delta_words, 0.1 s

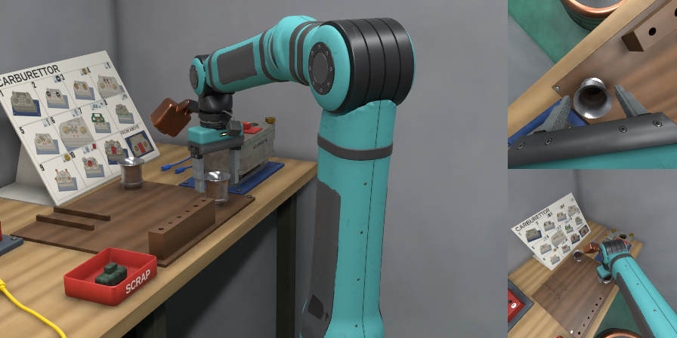R -77 491 1483, 1 100 0, -75 0 -66, 80. Camera 539, 0 30 95, 100 0 0

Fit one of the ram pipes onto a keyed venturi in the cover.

R right 0 tipaway 0 close 40
